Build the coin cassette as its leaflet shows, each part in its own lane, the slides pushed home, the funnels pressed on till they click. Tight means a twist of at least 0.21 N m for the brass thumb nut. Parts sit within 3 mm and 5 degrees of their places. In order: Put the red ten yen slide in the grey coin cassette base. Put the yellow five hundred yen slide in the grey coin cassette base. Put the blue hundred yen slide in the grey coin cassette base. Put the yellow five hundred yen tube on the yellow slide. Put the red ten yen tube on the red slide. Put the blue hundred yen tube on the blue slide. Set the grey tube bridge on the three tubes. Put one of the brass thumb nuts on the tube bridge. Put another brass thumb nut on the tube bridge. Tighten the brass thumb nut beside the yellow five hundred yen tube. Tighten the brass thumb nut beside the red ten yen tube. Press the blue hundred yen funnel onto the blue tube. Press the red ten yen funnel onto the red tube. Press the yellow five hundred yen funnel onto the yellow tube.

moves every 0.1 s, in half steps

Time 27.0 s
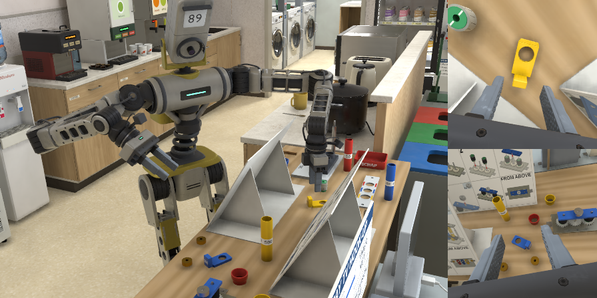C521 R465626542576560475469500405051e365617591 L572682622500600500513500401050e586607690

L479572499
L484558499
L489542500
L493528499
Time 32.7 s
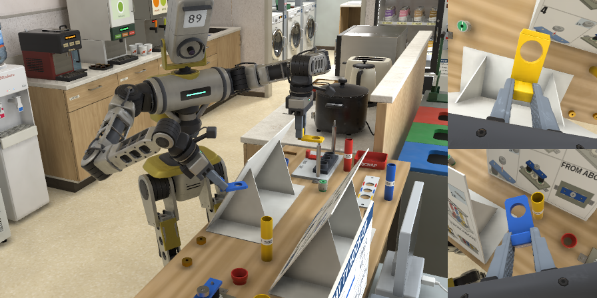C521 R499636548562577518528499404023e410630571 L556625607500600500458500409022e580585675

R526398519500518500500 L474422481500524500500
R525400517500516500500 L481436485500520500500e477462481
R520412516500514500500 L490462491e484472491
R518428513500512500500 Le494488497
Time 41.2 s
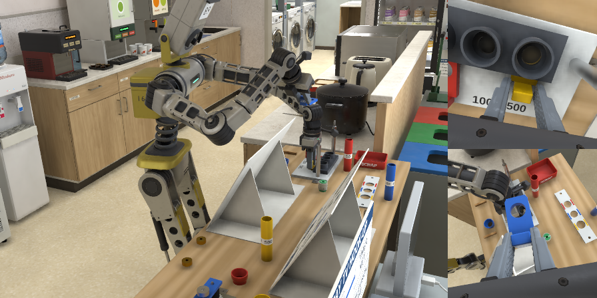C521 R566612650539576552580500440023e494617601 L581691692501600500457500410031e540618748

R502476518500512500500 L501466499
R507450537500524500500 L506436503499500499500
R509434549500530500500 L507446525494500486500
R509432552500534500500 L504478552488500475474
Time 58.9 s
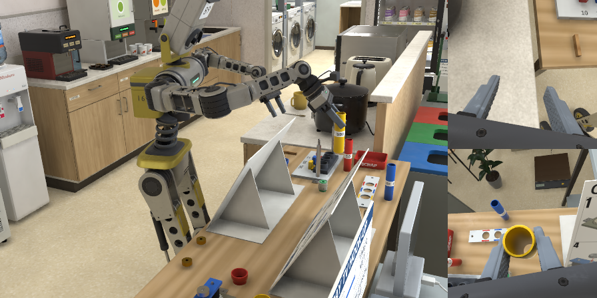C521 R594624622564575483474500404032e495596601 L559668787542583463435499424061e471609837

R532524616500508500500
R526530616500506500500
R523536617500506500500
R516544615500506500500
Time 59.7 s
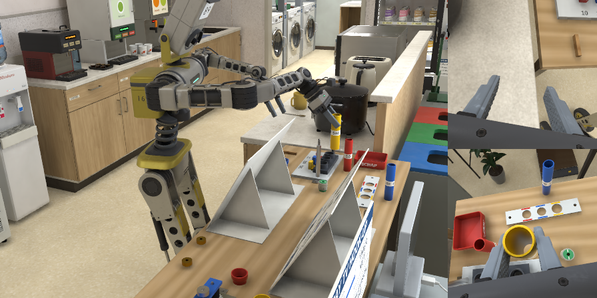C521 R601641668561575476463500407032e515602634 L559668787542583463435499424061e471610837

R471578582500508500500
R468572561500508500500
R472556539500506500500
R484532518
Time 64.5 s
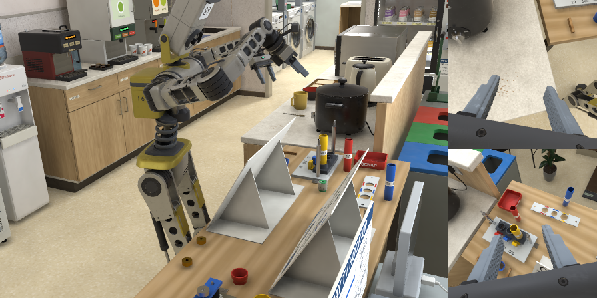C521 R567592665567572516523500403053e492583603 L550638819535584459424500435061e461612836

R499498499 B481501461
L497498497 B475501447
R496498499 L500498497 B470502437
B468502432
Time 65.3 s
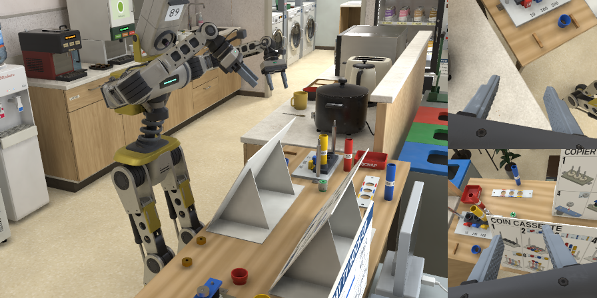C521 R522592635569572492489500401053e431583601 L558638785519584450407500464061e481612831

B487501471
R504502501 L501502501 B494500486
R506502503 L502502504 B503500491
B512500483
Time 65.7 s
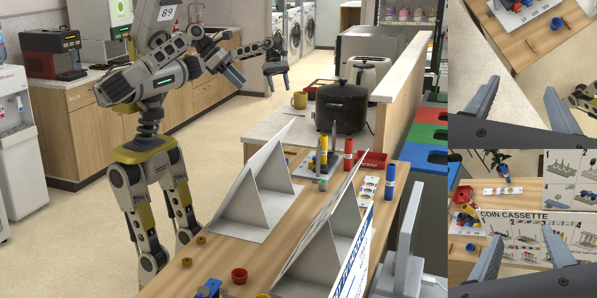C521 R514592632568572488483500402053e422583603 L559638779516584448405500470061e485612829

L503500497 B521499467
R501502496 B528498453
B535498442
R498500496 L500500497 B539498433
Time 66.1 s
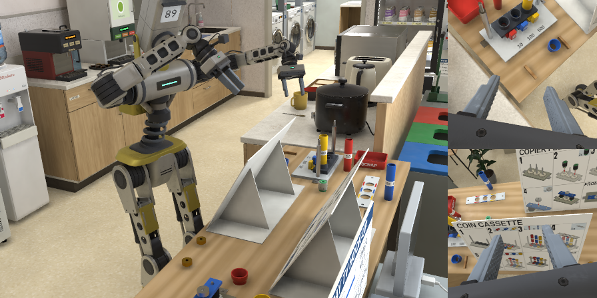C521 R511592612566572479470500405053e415583596 L575638753509584447401500483061e508612812

B542498428
L500500497 B543497427
B543497429
B540497433
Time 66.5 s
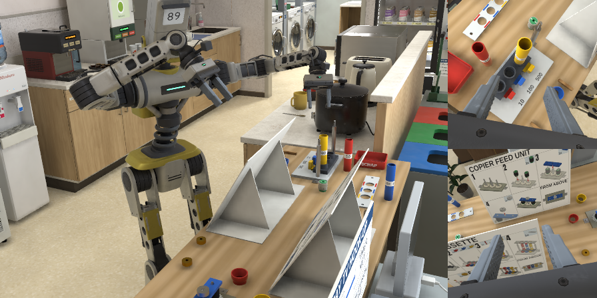C521 R500592585561572467452500412053e401583587 L590638711499584446400500502061e539612778

B535498440
B529498451
R500498503 B521499463
B513500477
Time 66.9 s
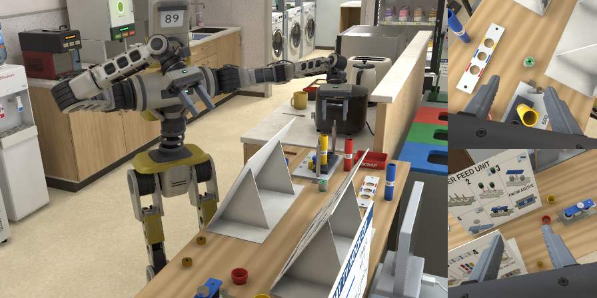C521 R487592564555572457438500421053e391583583 L597638673490584447402500519061e556612751

R502498504 L500500506
R503498506
L500500506
hold
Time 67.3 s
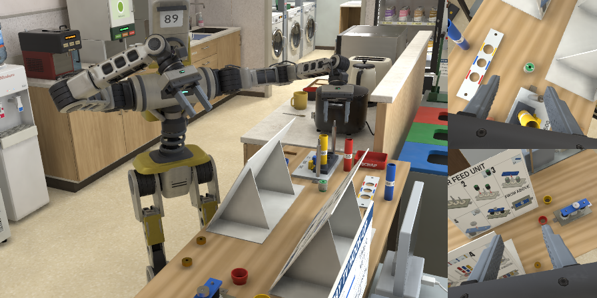C521 R485592562553572456436500423053e390583583 L597638668488584447402500521061e558612748

hold
hold
hold
L511512518500490500500
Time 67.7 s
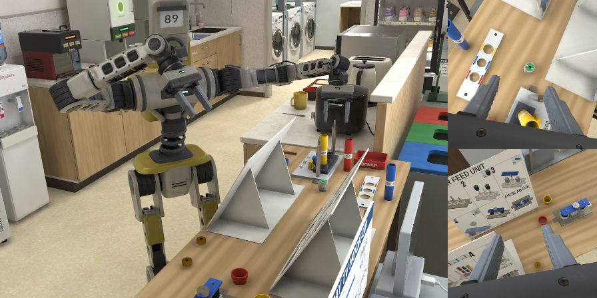C521 R485592561553572456436500423053e390583583 L597638668489584447402500521061e558612748

L524526536500478500500
L532534548503472500500
L536536552503470500500
L536538555503468500500
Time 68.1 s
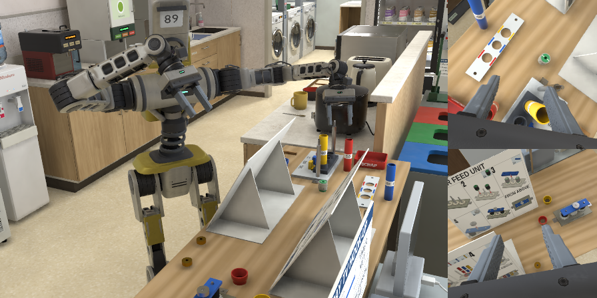C521 R485592561553572456436500423053e390583583 L605646679500585447400500499061e552614754

L538540557501466499500e471514522
L538540557501466499500e474512519
L536538555501468501500e477510517
L530534550501472501500
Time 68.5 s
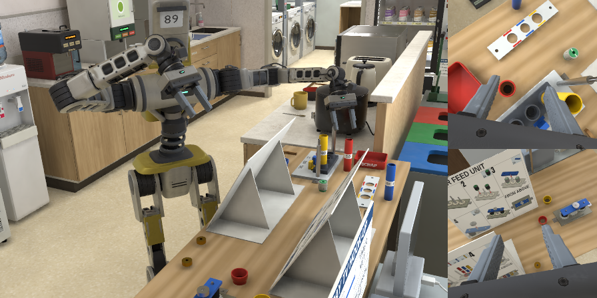C521 R485592561553572456436500423053e390583583 L612654691512585450403499475061e546616758

L524528539501476499500
L514514524501486499500
L505504507
hold
hold
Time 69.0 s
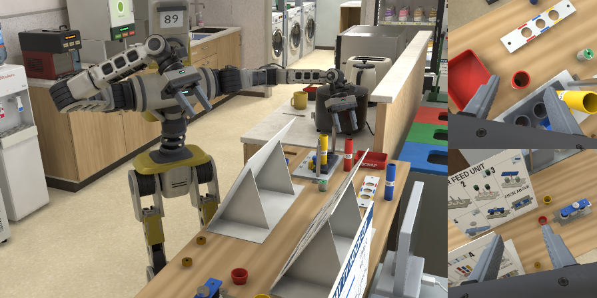C521 R485592561553572456436500423053e390583583 L615657695517586451406500467061e544616759

L504534490
L508566480
L510570477e516512485
L506558481e511514488
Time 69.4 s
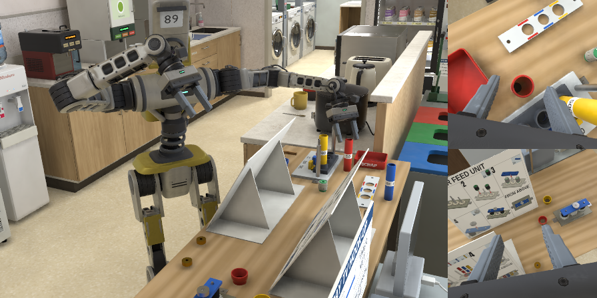C521 R485592561553572456436500423053e390583583 L616668691517586451406500467061e547617757

L504542487e508510491
L504528493
L501514496
hold
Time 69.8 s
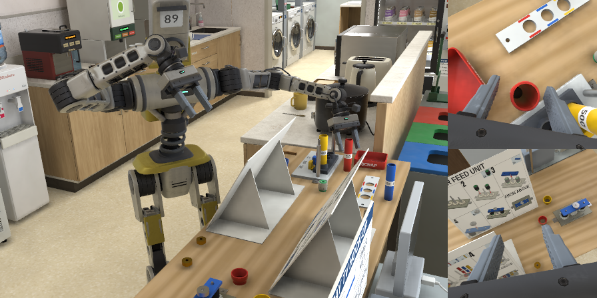C521 R485592561553572456436500423053e390583583 L617674689517586451406500467061e548619756

hold
hold
L500500500500500500460
L500500500500500500460
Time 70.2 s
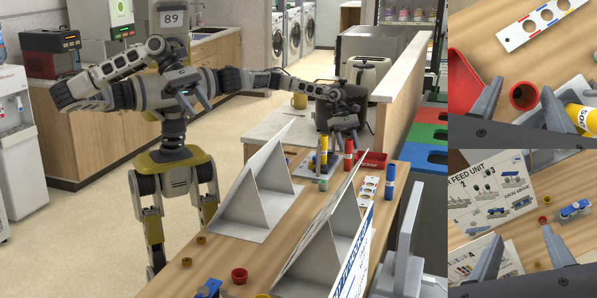C521 R485592561553572456436500423053e390583583 L617674689517586451406500467036e548619756

L500500500500500500460
L500500500500500500471
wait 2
L500476500
L500454500500496500500
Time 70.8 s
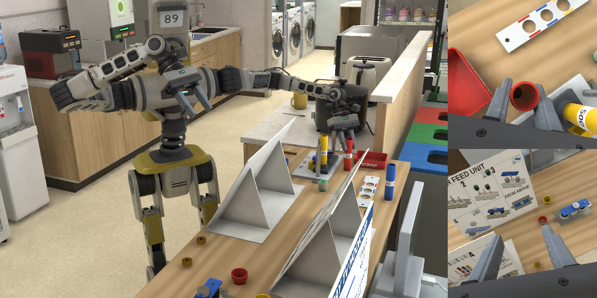C521 R485592561553572456436500423053e390583583 L617672689517586451406500467028e548618756

L496460504501482501500
L492476509500464500500e478494518
L488482516500454500500e466496525
L484480523500448500500e461494527
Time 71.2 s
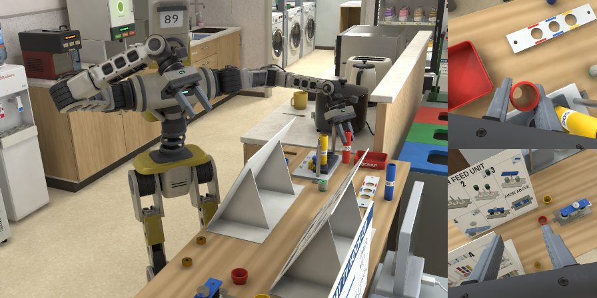C521 R485592561553572456436500423053e390583583 L615666691528586457416500446028e543616760

L480478531500446500500
L479478535499444501500
L478478539499442501500e465492520
L475480542500442500500e469496515
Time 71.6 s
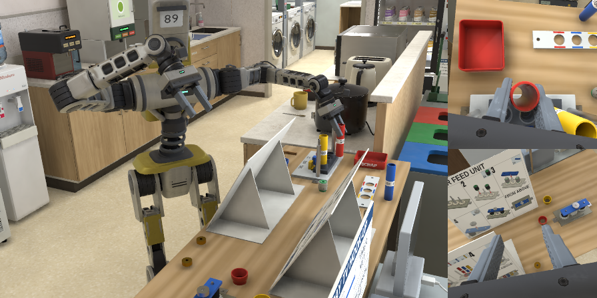C521 R485592561553572456436500423053e390583583 L611661699543586472445500417028e535614765

L476486543500442500500e471502514
L476494543500444500500
L477502536500454500500
L483506528500466500500
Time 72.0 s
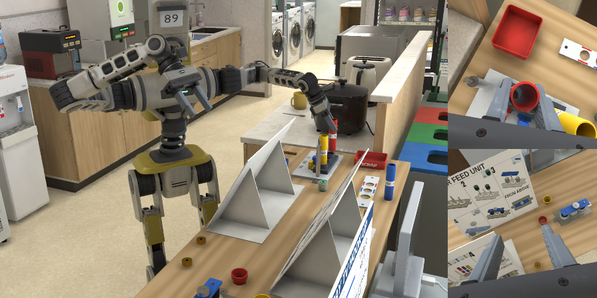C521 R485592561553572456436500423053e390583583 L605659708551585491481500402028e530614767

L491504513499480501500
L496504504
L500502500501500501500
hold
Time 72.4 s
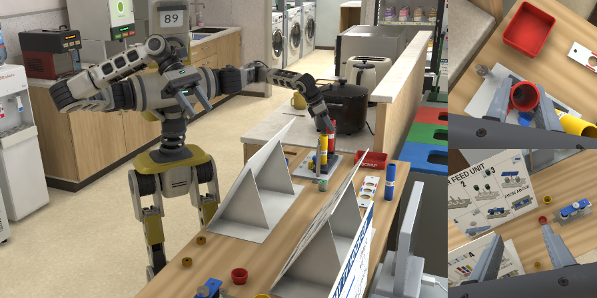C521 R485592561553572456436500423053e390583583 L604660710551586495490500400028e529614767

L500498500500500500500
L500500500
L500508500
L501516501
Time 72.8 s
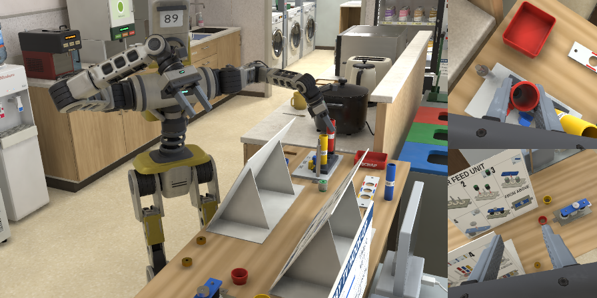C521 R485592561553572456436500423053e390583583 L604661710551586495490500400028e529614767

L501518501
L500518500
L500520500
L500522500e499512499
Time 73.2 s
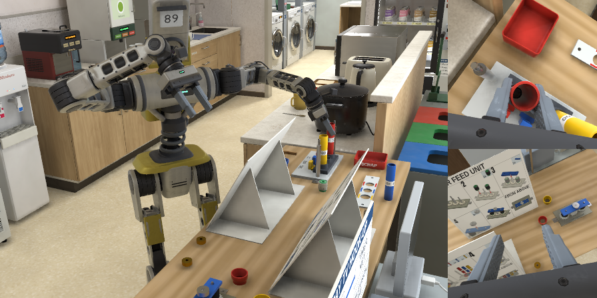C521 R485592561553572456436500423053e390583583 L604665710551586495490500400028e529614767

L500518500
L500512500
L500506500
hold
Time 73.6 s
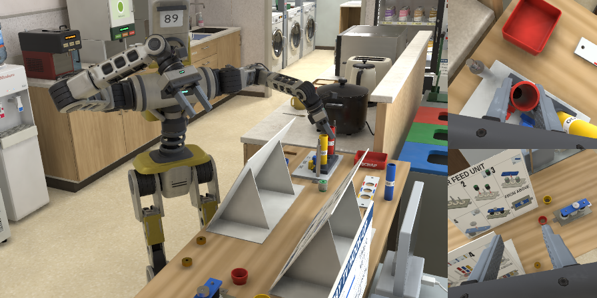C521 R485592561553572456436500423053e390583583 L604668710551586495490500400028e529616767

hold
L500500500500500500510
L500498500500500500509
hold
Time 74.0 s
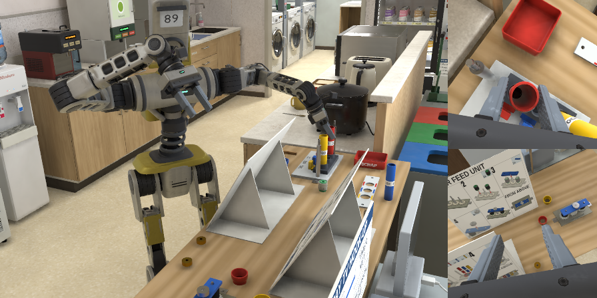C521 R485592561553572456436500423053e390583583 L604667710551586495490500400037e529616767

hold
hold
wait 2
L480460501
L467420500499502499500
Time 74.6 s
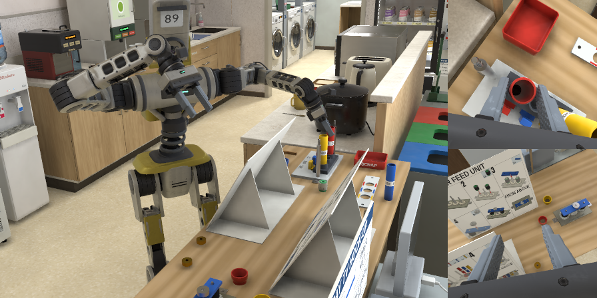C521 R485592561553572456436500423053e390583583 L602661710551586495490500401037e528615768

L486412479500510497500e500488503
L519428453500516494523
L544458426500518494500
L550484410500518497500
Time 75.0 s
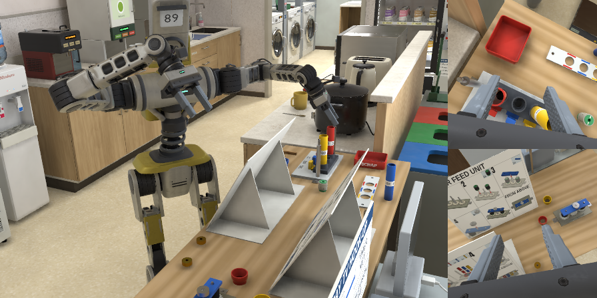C521 R485592561553572456436500423053e390583583 L606649698553584488479500402060e535612765

L548502403498516496500e586490451
L544510402498514496500e579496447
L543514403498514496500e573494442
L541516402498514496500e567490439
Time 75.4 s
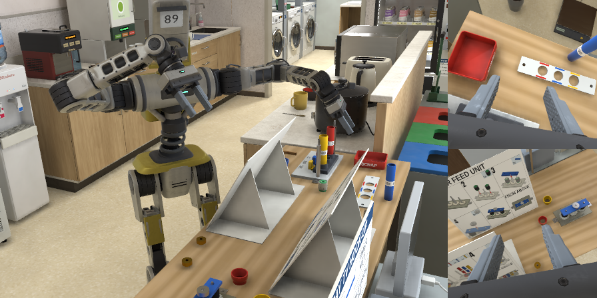C521 R485592561553572456436500423053e390583583 L616651677553582482468500405060e553610753

L539520402498514496500
L539520402498514496500
L536518402498512496500
L536516402497512494500
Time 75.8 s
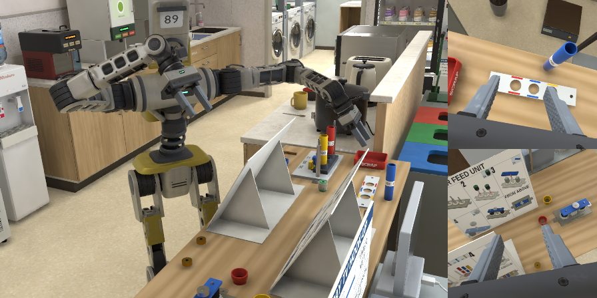C521 R485592561553572456436500423053e390583583 L624655655554581476459500409060e566607737

L536514400497514494500
L536512402498514496500
L531506414498512496500
L524502430497510497500
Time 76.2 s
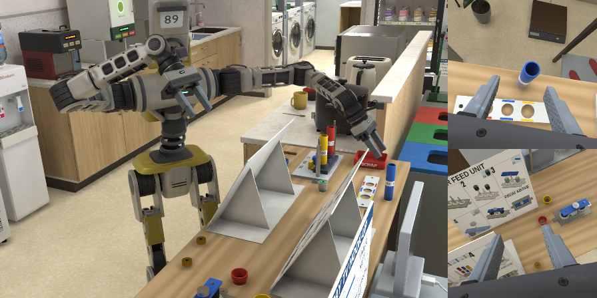C521 R485592561553572456436500423053e390583583 L632657635553579470450500413060e574605720

L515500460
hold
hold
hold
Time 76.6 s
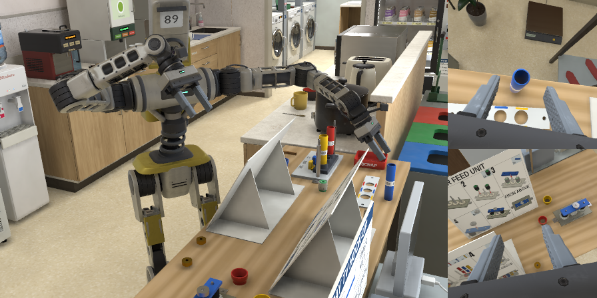C521 R485592561553572456436500423053e390583583 L633657632553579468449500414060e575605715

L500500500
hold
L507518495e502496491
L521548489e507500474
L528566485e508504464
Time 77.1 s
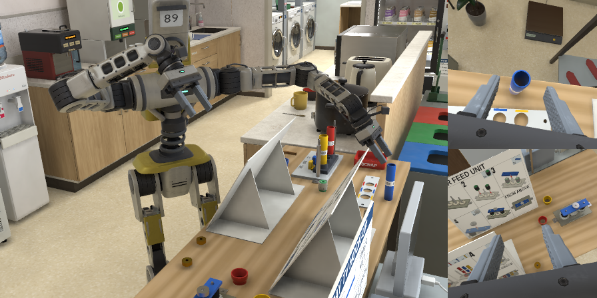C521 R485592561554572456436500423053e390583583 L635662631553579468449500414060e576605713

L528562485
L522546488
L514534494
L507520495
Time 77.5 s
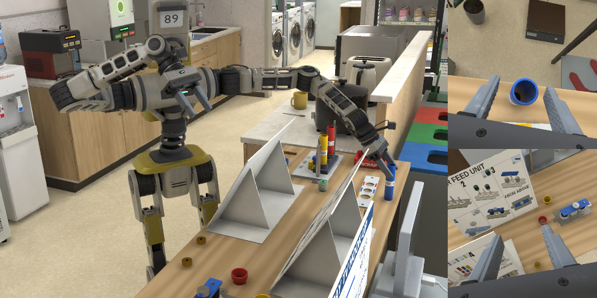C521 R485592561553572456436500423053e390583583 L640673629553579468449500414060e577607706

hold
hold
hold
hold
L501500501501502499460
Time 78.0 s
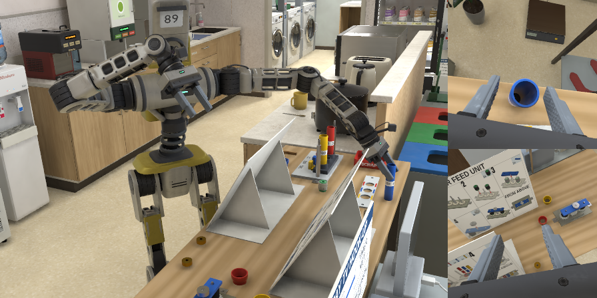C521 R485592561553572456436500423053e390583583 L640674628553579468449500414060e577607705

L500500500501502499460
L500500500500500500460
L500500500500500500472
hold
hold
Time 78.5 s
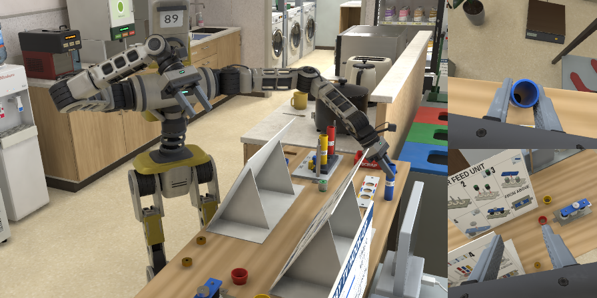C521 R485592561553572456436500423053e390583583 L640674628553579468448500414028e577607705

L500476500
L497454506
L482452535
L466466569
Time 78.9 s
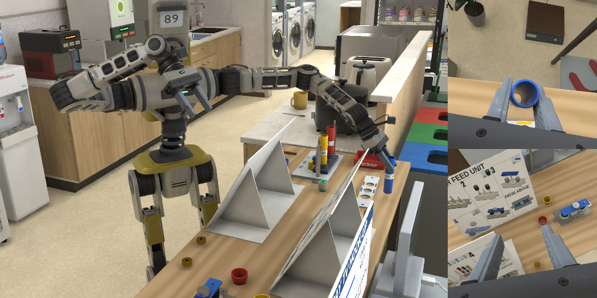C521 R485592561553572456436500423053e390583583 L638667631553579468448501414028e576606710

L464476589
L466480593
L470480595
L471480596e453508590
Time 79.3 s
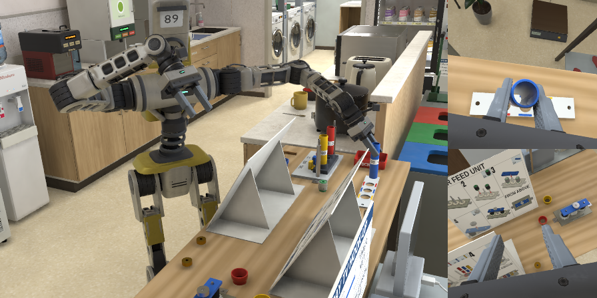C521 R485592561553572456436500423053e390583583 L631662651554578468448501414028e569606732

L471480596e447512587
L470480595e442512580
L464482592e436512575
L458486589
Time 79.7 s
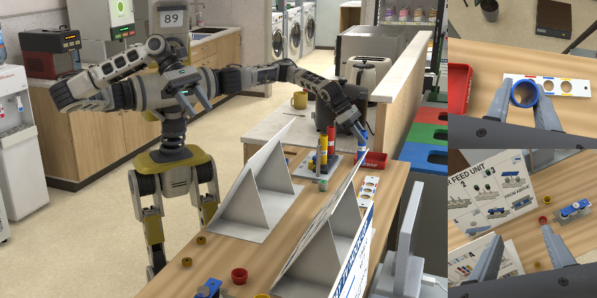C521 R485592561553572456436500423053e390583583 L624657671553578468448501414028e557608750

L450492584
L439498577
L431506569e413504556
L426512562
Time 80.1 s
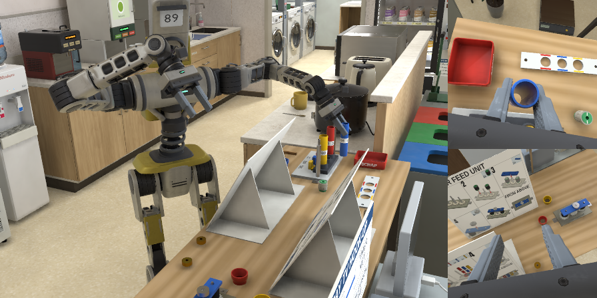C521 R485592561553572456436500423053e390582583 L611656688554578468448501414028e539609764

L431516551
L442516539
L465510520
L489504506
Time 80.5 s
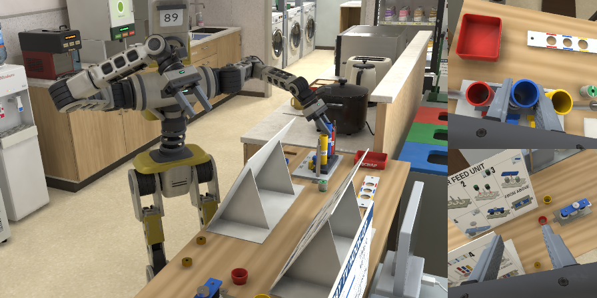C521 R485592561553572456436500423053e390582583 L599659697554578468448500414028e524608770

hold
hold
L500508500500498500500
L499516501
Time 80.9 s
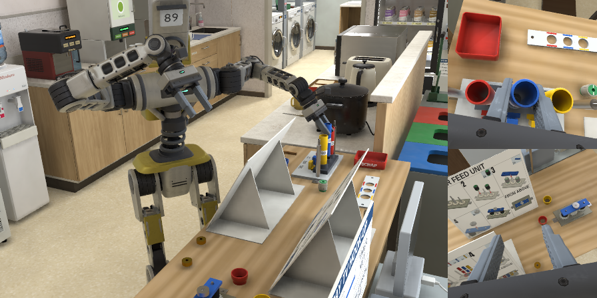C521 R485592561553572456436500423053e390582583 L599660697553579469449501414028e524609770

L500520500
L500518500
L500520500
L500522500e503502500
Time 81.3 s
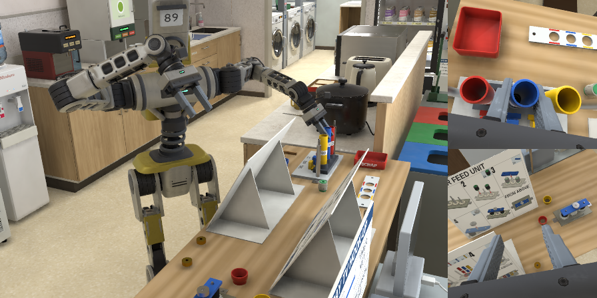C521 R485592561553572456436500423053e390582583 L599664697554578469449500414028e525610770

L499520499e506492500
L500512500e506488500
L500506500e507488498
hold
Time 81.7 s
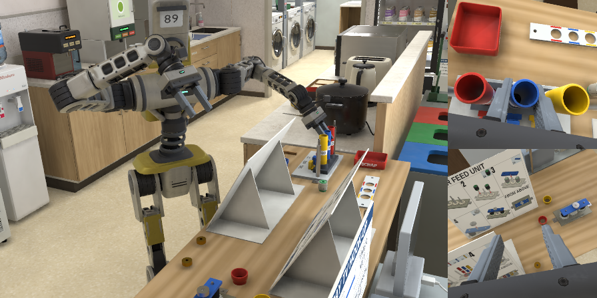C521 R485592561553572456436500423053e390583583 L599667697554578469449500414028e526608769

hold
L500502500499500501500
hold
hold
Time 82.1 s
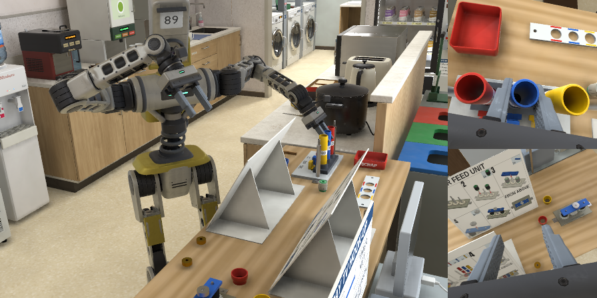C521 R485592561553572456436500423053e391583583 L599667697553579469449500414028e526608769

L500502500500500500510
L500500500500500500509
hold
hold
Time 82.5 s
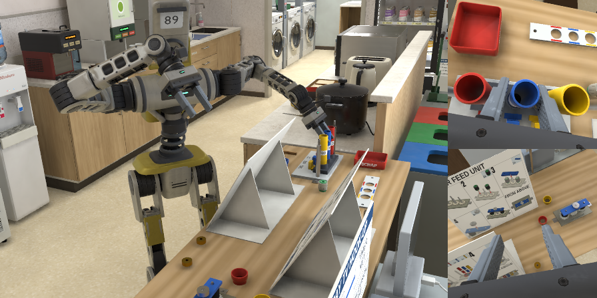C521 R485592561553572456436500423053e391583583 L599667697553579469449500414037e526608769

hold
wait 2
L493488505
L486474509
L482470511
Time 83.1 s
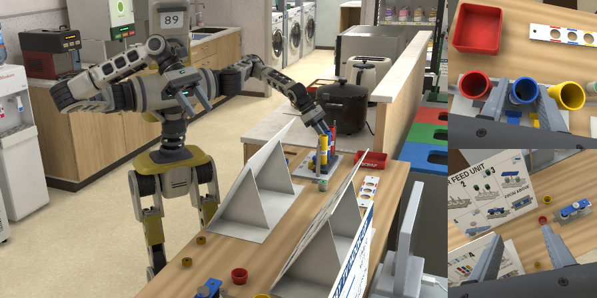C521 R485592561553572456436500423053e391583583 L597664698553578469449500414037e524606770

L483470509
L485472511e480454504
L486470506500502500500e498398490
L498470485503512506500e527392476
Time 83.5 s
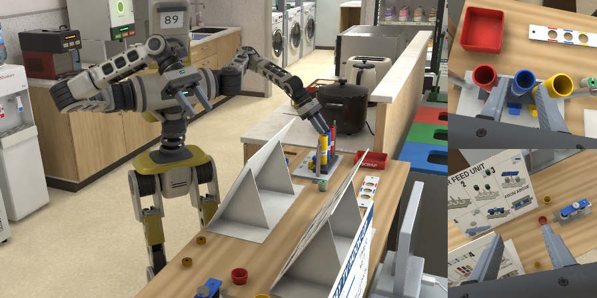C521 R485592561553572456436500423053e391583583 L594658700553579468449500414037e520594770

L515470460506526511538e554430468
L533480435511540515500e583472460
L541490418515550516500e607504452
L542508408518554516500e619528439
